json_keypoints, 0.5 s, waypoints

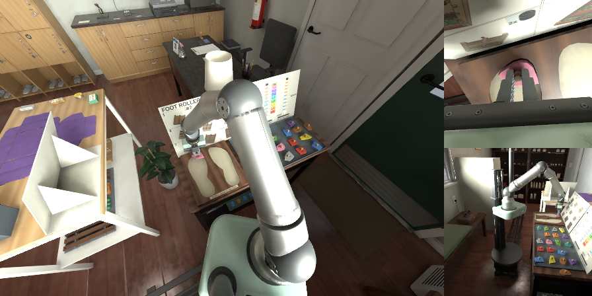R 437 379 46, 2 0 -100, 41 -91 0, 11. Base. Head 10 54. Camera 4 162 734, 58 10 -81, 17 -99 0
{"arm": {"points": [434.6, 378.8, 166.4, 430.2, 393.7, 46.4, 443.0, 365.1, 46.4]}, "base": [0.0, 0.0, 0.000], "head": [0.169, 0.943]}

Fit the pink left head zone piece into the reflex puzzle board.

{"arm": {"points": [437.9, 379.7, 160.0, 430.7, 401.0, 39.9, 449.2, 359.6, 40.0]}, "base": [-0.1, 0.2, 0.000]}
